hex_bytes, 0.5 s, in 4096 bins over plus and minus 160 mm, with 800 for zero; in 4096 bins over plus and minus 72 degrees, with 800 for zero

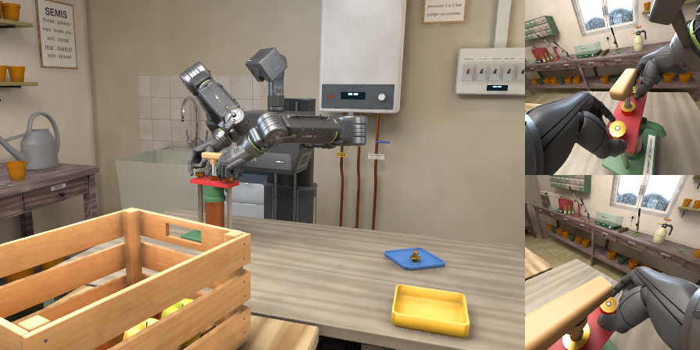R -186 263 1345, -7 87 -49, -99 -2 11, 21, tips 13 16 104, 12 63 105, 5 36 62, -8 34 55, -18 33 50. L -94 262 1284, -13 87 48, 97 1 24, 20, tips 12 -16 104, 12 -63 105, 5 -36 62, -9 -34 55, -18 -33 49. Base. Camera 1302, 0 20 98, 100 -1 0

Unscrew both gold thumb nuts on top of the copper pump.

8067FA7FA7A680289EBE380080080080080080080080080080080080080080080080E8018047AD8048A2C07800800800800800800800800800800800800800800800800800800
